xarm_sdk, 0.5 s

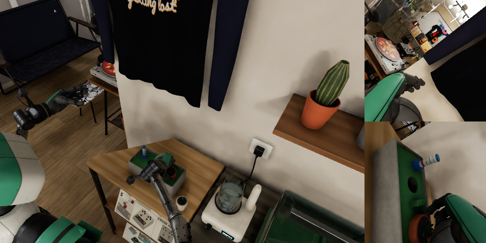R 528 -252 87, 29 -35 -89, 80 61 2, 34, tips 14 13 124, 16 79 126, 6 45 62, -10 43 56, -22 42 51. L 533 142 341, 60 -80 1, -79 -60 9, 96, tips 15 12 123, 21 -106 124, 4 -106 125, -13 -107 122, -28 -104 102. Base. Camera -16 -542 989, 65 29 -70, 44 -90 4
right.set_servo_cartesian([528.0, -252.3, 87.3, 178.7, 27.0, 126.7])
right.set_gripper_position(300)
right.move_thumb(14.3, 13.2, 124.2)
right.move_index(15.9, 78.9, 125.5)
right.move_middle(6.3, 45.3, 62.3)
right.move_ring(-10.4, 42.8, 56.3)
right.move_little(-22.1, 42.1, 50.6)
left.set_servo_cartesian([532.6, 142.5, 341.3, 85.2, -85.1, 41.9])
left.set_gripper_position(850)
left.move_thumb(15.1, 12.0, 123.1)
left.move_index(21.1, -105.6, 124.2)
left.move_middle(4.0, -106.2, 125.3)
left.move_ring(-12.6, -106.9, 121.5)
left.move_little(-28.1, -104.4, 102.2)
base.move(0.0, 0.0, 0.0)

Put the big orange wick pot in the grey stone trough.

right.set_servo_cartesian([528.4, -252.6, 86.2, 178.6, 27.0, 126.7])
right.set_gripper_position(169)
right.move_thumb(18.3, 40.2, 119.2)
right.move_index(17.9, 52.7, 119.6)
right.move_middle(6.3, 45.3, 62.2)
right.move_ring(-10.6, 42.4, 56.4)
right.move_little(-21.7, 42.2, 50.4)
left.set_servo_cartesian([533.0, 142.4, 341.2, 85.3, -85.1, 41.8])
left.set_gripper_position(632)
left.move_index(16.4, -105.6, 124.2)
left.move_middle(6.0, -44.0, 75.9)
left.move_ring(-10.6, -39.9, 70.1)
left.move_little(-20.9, -37.9, 68.6)
base.move(0.1, -0.1, 0.0)
